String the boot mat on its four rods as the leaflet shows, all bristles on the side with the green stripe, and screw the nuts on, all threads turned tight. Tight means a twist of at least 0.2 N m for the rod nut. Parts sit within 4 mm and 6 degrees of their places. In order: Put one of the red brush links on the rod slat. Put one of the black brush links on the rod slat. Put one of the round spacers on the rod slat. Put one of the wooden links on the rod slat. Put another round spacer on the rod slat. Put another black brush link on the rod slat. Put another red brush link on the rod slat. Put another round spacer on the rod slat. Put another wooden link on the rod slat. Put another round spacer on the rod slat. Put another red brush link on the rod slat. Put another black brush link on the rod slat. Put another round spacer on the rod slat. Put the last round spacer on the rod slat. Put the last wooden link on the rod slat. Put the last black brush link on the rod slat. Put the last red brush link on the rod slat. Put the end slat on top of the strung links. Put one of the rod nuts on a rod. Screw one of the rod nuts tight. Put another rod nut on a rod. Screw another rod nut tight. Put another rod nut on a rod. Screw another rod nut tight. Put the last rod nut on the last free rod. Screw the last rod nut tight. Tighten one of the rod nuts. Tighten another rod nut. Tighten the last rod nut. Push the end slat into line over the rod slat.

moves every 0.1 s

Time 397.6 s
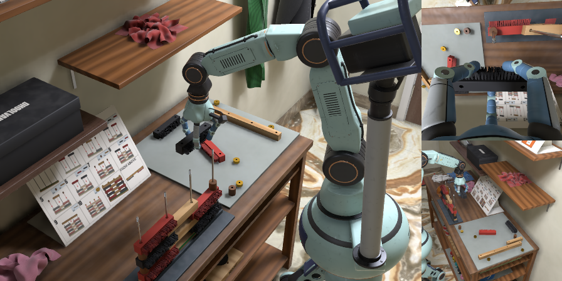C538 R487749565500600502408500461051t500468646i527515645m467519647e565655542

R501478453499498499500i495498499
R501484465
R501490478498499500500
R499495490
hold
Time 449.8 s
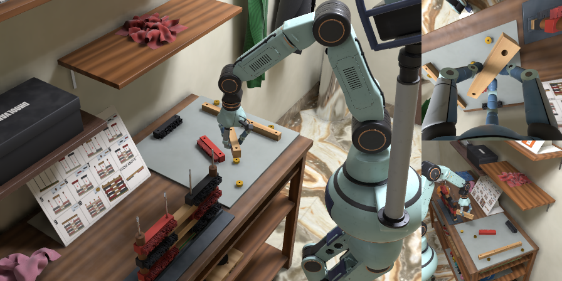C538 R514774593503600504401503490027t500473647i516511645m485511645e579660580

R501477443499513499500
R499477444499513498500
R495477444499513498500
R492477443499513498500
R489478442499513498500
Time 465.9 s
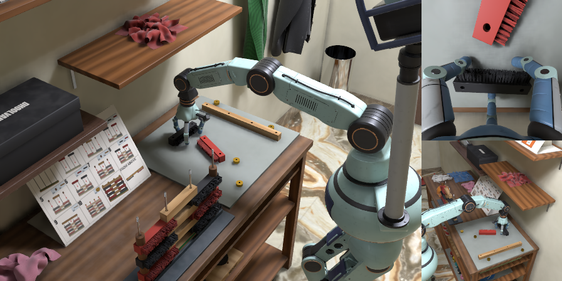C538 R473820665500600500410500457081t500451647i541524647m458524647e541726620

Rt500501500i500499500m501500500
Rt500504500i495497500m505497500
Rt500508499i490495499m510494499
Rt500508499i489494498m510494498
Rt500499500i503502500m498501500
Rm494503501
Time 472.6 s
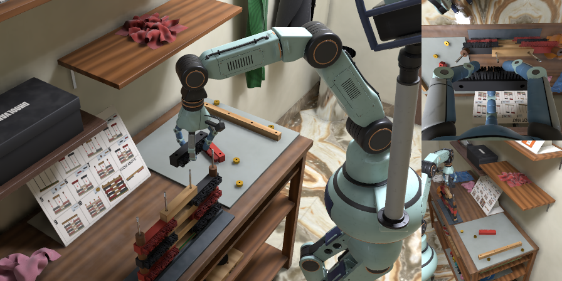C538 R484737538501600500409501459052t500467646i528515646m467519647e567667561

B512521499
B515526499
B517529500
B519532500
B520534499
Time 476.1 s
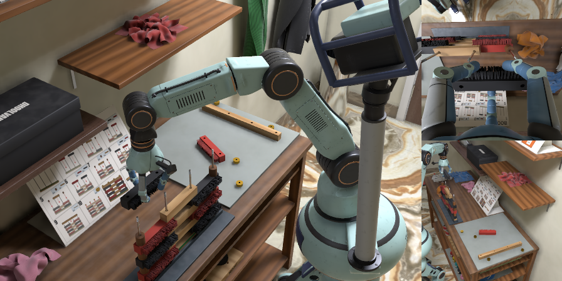C538 R454742502501600500408501461052t500467646i528514645m467519646e537667524

R502501498
R505503496i494500498
R509506493500499501500
R512509491
R510510492
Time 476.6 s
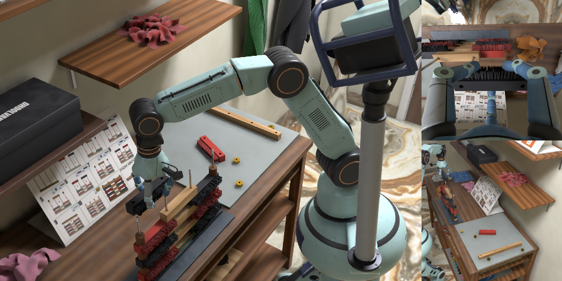C538 R459746499500600500408500460052t500467646i528514645m467519646e540665524

R505510495
R502507498
R501504500
R500502500
hold
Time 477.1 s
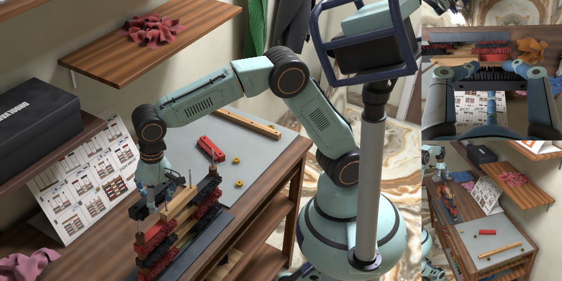C538 R459748498500600500408500460052t500467646i528514645m467519646e540665523

hold
Ri493501499m510493498
hold
hold
Ri495498499m511494497
hold
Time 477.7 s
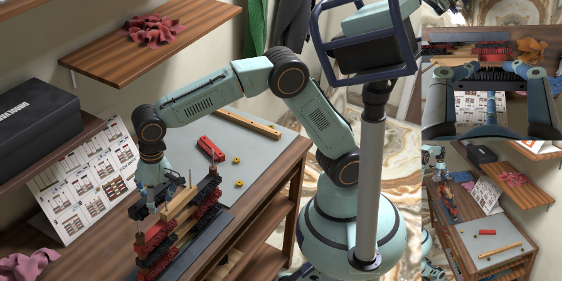C538 R459748498500600500408500460052t500467646i527515645m466518647e540665523

hold
R500500500500500501500
R501502500501499502500
R501504499502498502500
R500505499501499501500
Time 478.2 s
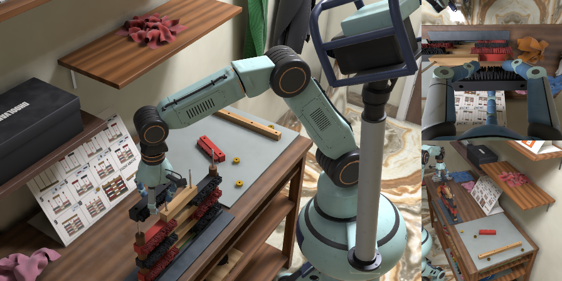C538 R460749498498600501409499458052t500467646i528514645m467519647e541665523

R500505500
R500505501
R500505500
R500505500
R500503500
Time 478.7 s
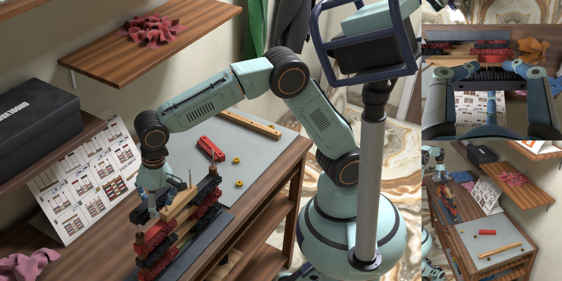C538 R460752498498600501409499458052t500467646i528514645m467519647e540665523

hold
R500500500i494500498
hold
hold
R500505500
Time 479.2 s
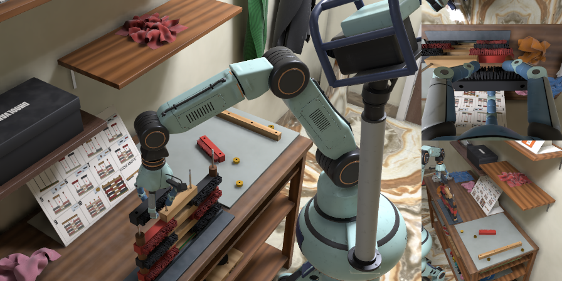C538 R459753498498600501409499458052t500467646i528514645m467519647e540665523

R500512500
R500520500
R500526500
R500524500
R500519500
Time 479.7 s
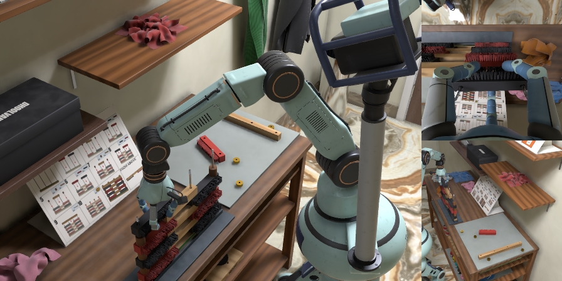C538 R460765498498600501409499458051t500467646i528514645m467518647e537667522

R500512500
R500506500i494501499m510493497
hold
hold
hold
R500500500t500502500i497500500m505497499
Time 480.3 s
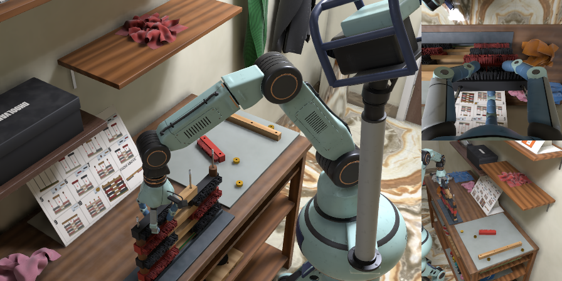C538 R460767498498600501409499458051t500467646i527514645m466518647e536668522

Rt500499500i500499500m501500500
Rt500498500i502501500m498501500
Rt500496500i504502500m497502500
Rt500492500i508506500m494504500
Rt500491501i508507501
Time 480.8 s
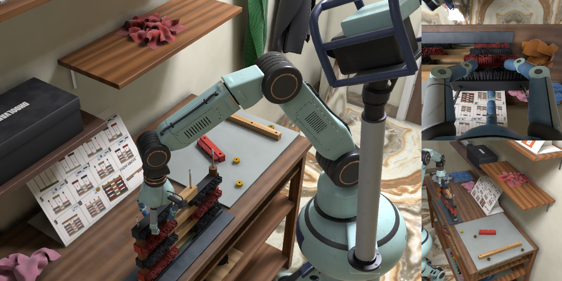C538 R460767498498600501409499458063t500461646i533517645m462521647e536668522

Rm499501500
Rt500497500
Rm502500500
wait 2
R500492500
R500482500
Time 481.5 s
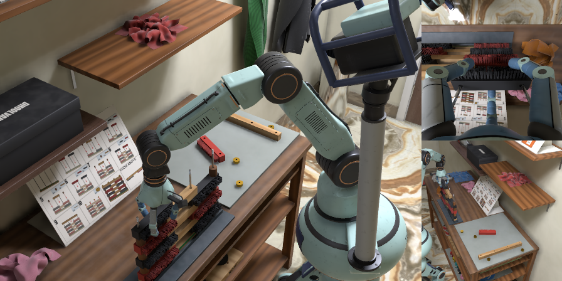C538 R459766498498600501409499458070t500456646i537521646m462522647e537668522

R501468501
R501457504500502500500t500498501i502502501m499501500
R502454515500506500500
R504461528500510499500
R505475543500515499500
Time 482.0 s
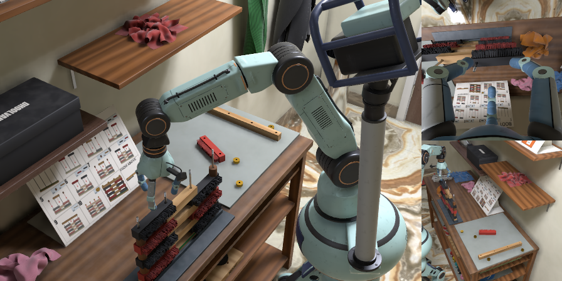C538 R460747502498600501407498464073t500455647i538522647m461523647e544663526

R507490554500519500500
R509502560500521500500
R510509561500522500500
R510515560500522500500
R510518559500522500500
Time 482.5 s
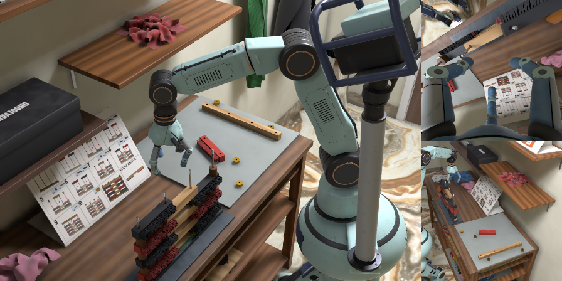C538 R465746537498600501400498506074t500454647i539523647m461523647e550659536

R511521557500522500500
R511524556500522500500
R512527556501522500500
R512528554501522500500
R513530553500522499500
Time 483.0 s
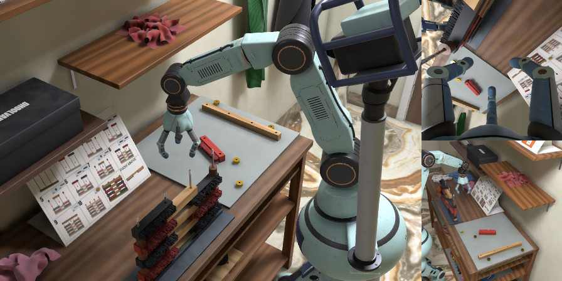C538 R471759568498600501411498546074t500454647i539523647m461523647e548661544

R513532553500522499500
R513532552501522500500
R514533552501522500500
R514534551501522500500
R513535552501522500500
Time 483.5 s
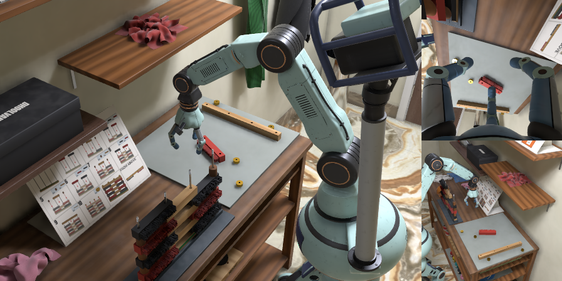C538 R479778597500600500439500579074t500454647i539523647m461523647e541667558

R513534551500521500500
R514534550500521500500
R514533550501522500500
R513532549501522500500
R512531548501520500500
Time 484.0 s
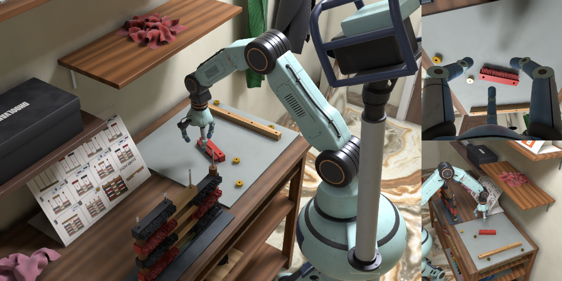C538 R487797625500600500476500597074t500454647i539523647m461523647e535680576

R510527543501518500500
R508520531501513500500
R505511519501507500500
R502504508501503500500
hold
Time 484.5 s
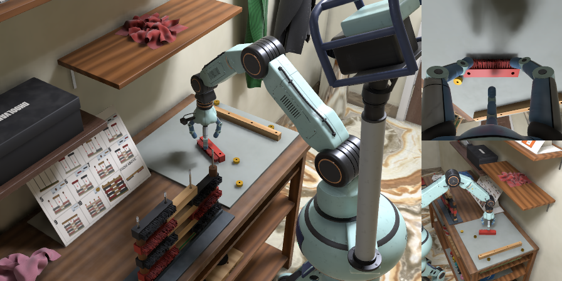C538 R491806640501600500497500600074t500454647i539523647m461523647e534690586

hold
R499500500
hold
R500500500
hold
hold
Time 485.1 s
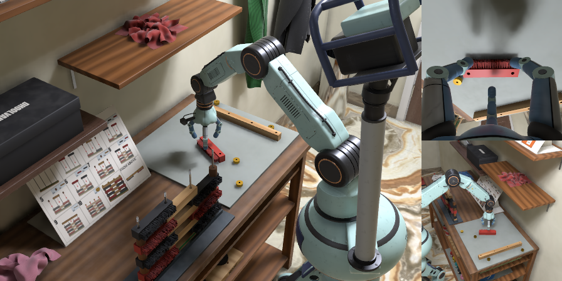C538 R491806640501600501497499600074t500454647i539523647m461523647e534690586

R502504500
R504509501499500501500
R506516502
R507521502
R505523501500499500500
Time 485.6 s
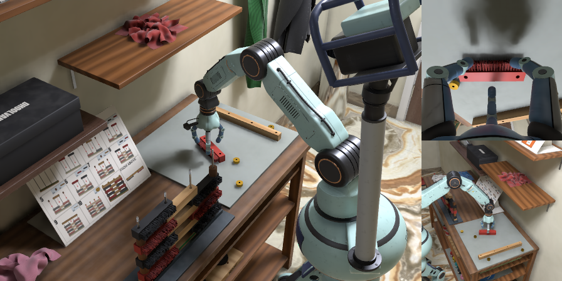C538 R493813640500600500497500600074t500454647i539523647m461523647e534692589

R502520500
R500515500
R500509500
hold
R500501500
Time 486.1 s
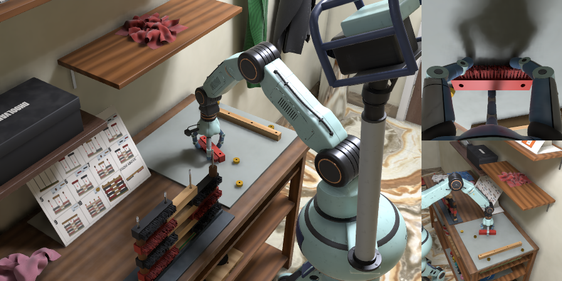C538 R493820640500600500496500600074t500454647i539523647m461523647e532696591

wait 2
Rt500512500i490494500m510494500
Rt500504499i496497499m504497499
Rt500504499i496498499m503498499
Rt500505500i495497500m505497500
Rt500505500i496498500m504498500
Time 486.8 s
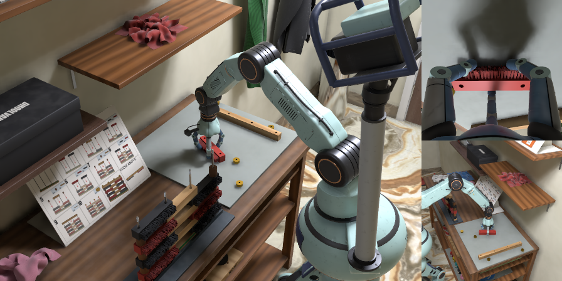C538 R493820640500600500496500600061t500461647i533519646m466519646e532696591

Rt500505500i496498500
Rt500502499i497499499
Rt500505498i493496498m507495498
Rt500507498i491495497m510494497
hold
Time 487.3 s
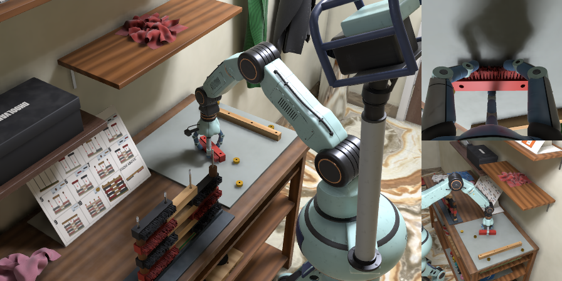C538 R493820640500600500496500600053t500466646i529515646m468519647e532696591

Rt500507499i492498498m511493497
Ri493500499
Rm510493497
hold
Ri493500498
hold
Ri492501498m510492497
R500497499
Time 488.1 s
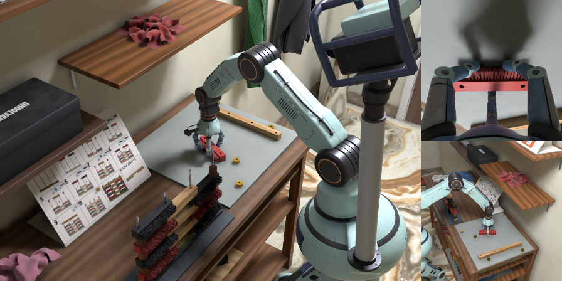C538 R493820640500600500496500600052t500467646i528515646m467519647e532696591

R500490499
R500479497500498500500i494497498m511494497
R499466493500494500500
R498458484500488500500
R496455474500482500500
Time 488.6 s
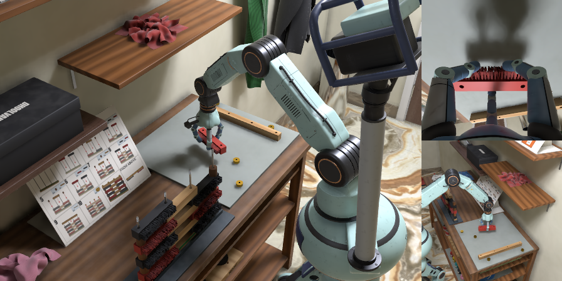C538 R493806637499600500486500599052t500468646i528514645m467519646e536687585

R495457466500478500500
R494459460500475500500
R494462456500473499500
R493463454500472499500
R493465454499473500500
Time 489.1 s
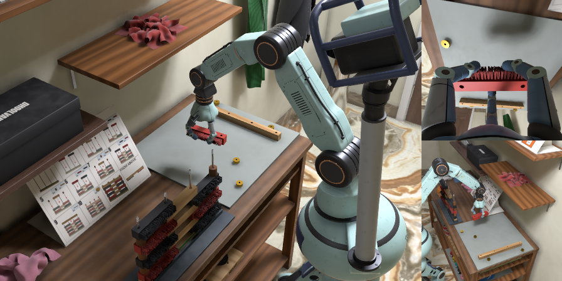C538 R490784615500600501442499582051t500468646i528514645m467519646e543670566

R492465452499472500500i493500499m511493498
R493466452499473499500
R493467453500473499500
R492466453500473500500
R492467452499473500500
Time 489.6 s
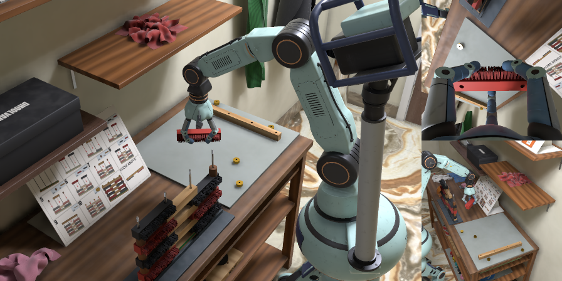C538 R486765589499600501409499542051t500468646i527514646m467519647e552660550

R492468450499472500500
R493470450500473500500
R495472449500473500500
R497474447499472499500
R499478449499474499500
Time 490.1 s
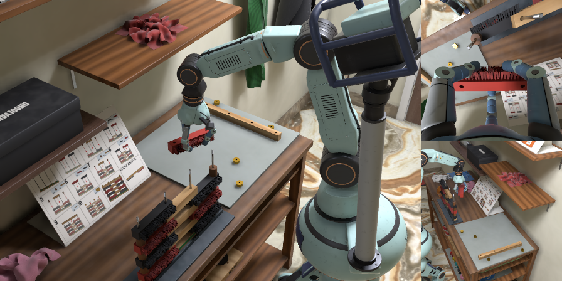C538 R483748560500600501401500490051t500468646i527514646m467519647e562655540

R500482452499477500500i493501498m511492496
R501488462499482500500
R501493475499487500500
R500496487499493500500i494498499m512494497
R500499495
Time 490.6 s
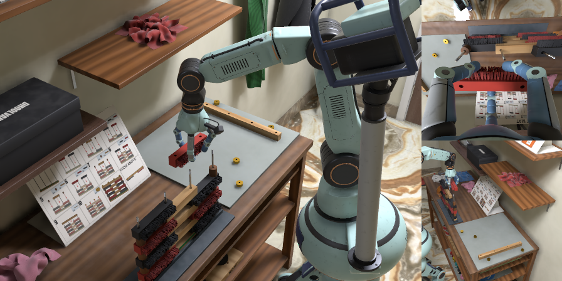C538 R484742543500600500408500460051t500468646i527514645m466519647e567653536

R500500499
hold
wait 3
Ri493500498m510493497
hold
hold
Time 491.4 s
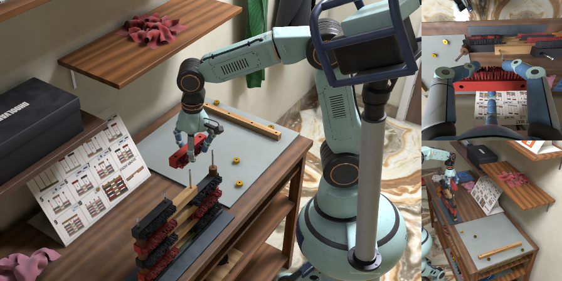C538 R483742542500600500408500460051t500468646i527514646m467519647e567653536

R504501501
R510503502
R517505504501500501500
R521508505
R517509504
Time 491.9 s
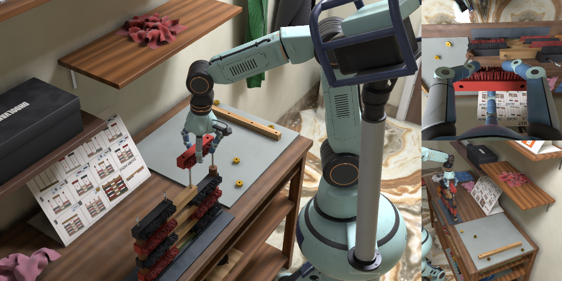C538 R490745544499600501408499460051t500468646i527514646m467519647e573652536

R510510502
R505509501
R501505501
R500502500
hold
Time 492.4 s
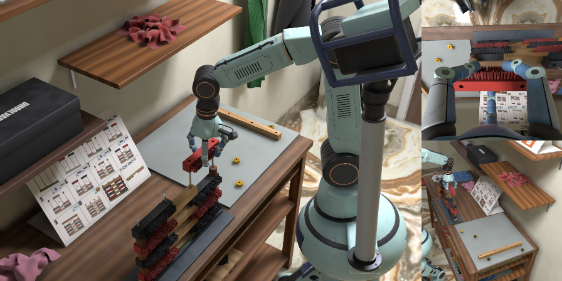C538 R493748545499600501408499460051t500468646i527514646m467519647e574652536

hold
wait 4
R500501500500499500500
R501503501500498500500
R501504501
R500504500500499500500
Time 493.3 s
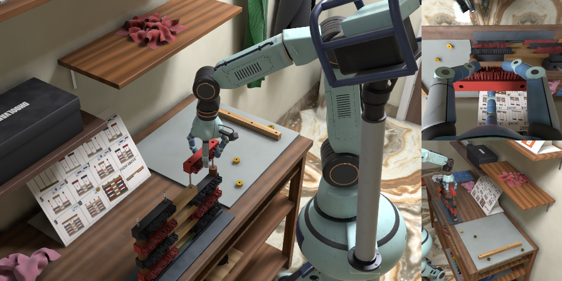C538 R493749545499600501409499459051t500468646i527514646m467519647e573652536

R500505500
R500505500
R500505500
R500505500i493501498m511493497
R500504500
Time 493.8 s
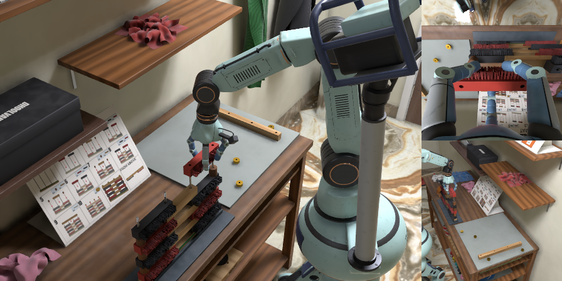C538 R493753545499600501409499458051t500468646i527514646m467519647e572652536

hold
hold
Ri495498498m512494497
hold
R500502500
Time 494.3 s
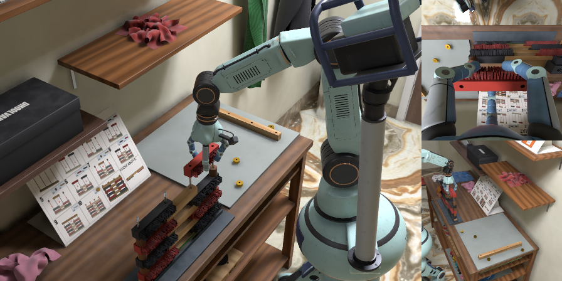C538 R493753545499600501409499458051t500468646i527513645m467519647e572652536

R500507500
R500516500i493500499m511493497
R500524500
R500526500
R500522500
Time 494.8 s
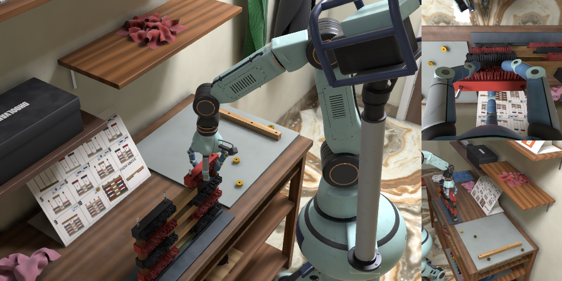C538 R493764545499600500409500458051t500468646i527513645m467519647e567653537

R500515500
R500508500
R500504500
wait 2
Rt500502499i496500499m505496499
Rt500499500i500500501m501500500
Rt500498500i502501500m498501500
Rt500496500i504502500m497502500
